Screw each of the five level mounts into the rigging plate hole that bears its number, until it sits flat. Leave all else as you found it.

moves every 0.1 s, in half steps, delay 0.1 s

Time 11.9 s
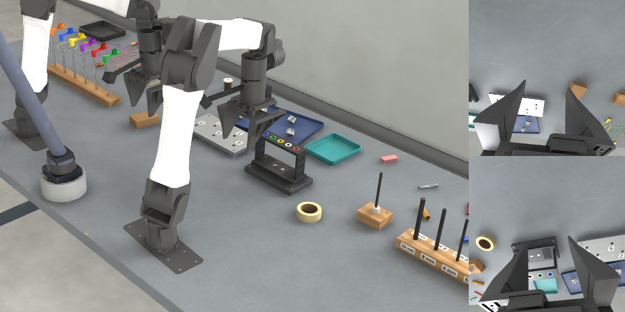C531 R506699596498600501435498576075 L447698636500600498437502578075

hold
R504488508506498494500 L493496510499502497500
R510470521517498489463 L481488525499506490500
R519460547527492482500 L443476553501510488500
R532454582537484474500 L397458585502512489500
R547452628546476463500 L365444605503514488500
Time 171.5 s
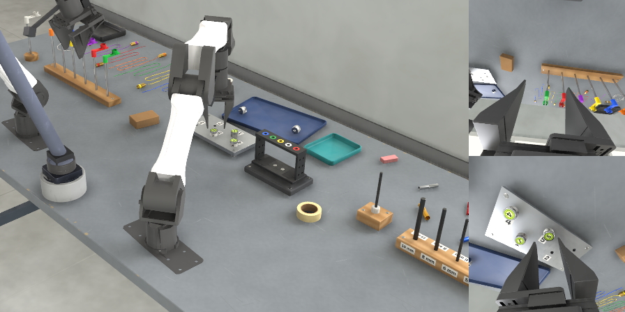C531 R492715646497600507400497493040 L400680676521597514436503577075

R509470526517304478500
R508460539525304481500
R506460545527304482500
R505468542522304481500
R507480533519312482500
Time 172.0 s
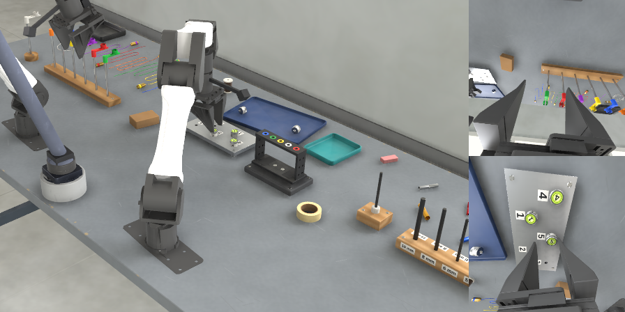C531 R492715644496600505458503409040 L400680676521597514436503577075

R508488517513352484500
R509488504509398489500
R509482504
hold
hold
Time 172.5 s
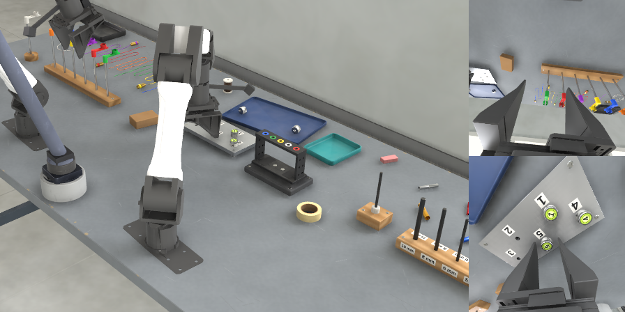C531 R492718643496600503526504404040 L400680676521597514436503577075

R513472513512492496500
hold
R512474508509498497474
hold
hold
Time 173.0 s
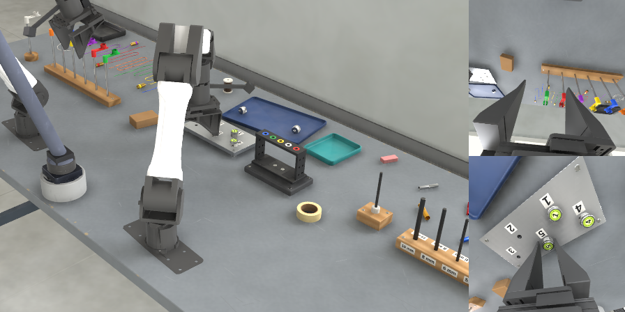C531 R492717643496600503530504405019 L400680676521597514436503577075

hold
R509476508509506497500
R501492491499546502492
R492508476489594505500
R485510473486638507500
R480510472480668508500
R482508476480684508500
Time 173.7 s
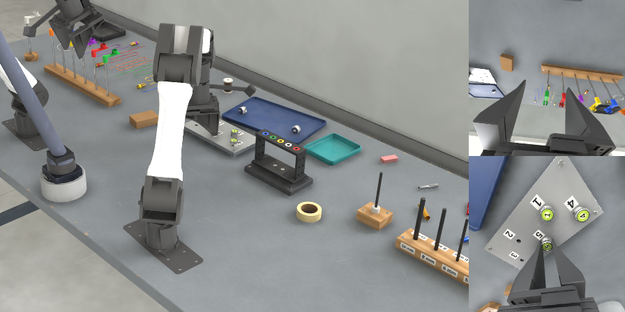C531 R492718643495600504506504400019 L400680676521597514436503577075

R484506477480694508500
R484504484483696508500
R482504491484698509500
R483504501487698508500
R486502510490698508500
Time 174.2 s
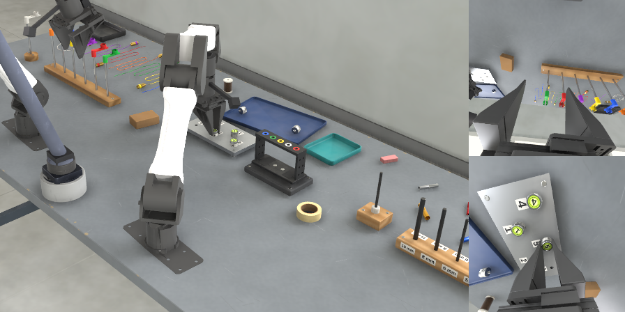C531 R491718642495600504418498443019 L400680676521597514436503577075

R494488523499698509500
R502474533507700507500
R509470540510700507500
R514472543511702505500
R520474542511702505500
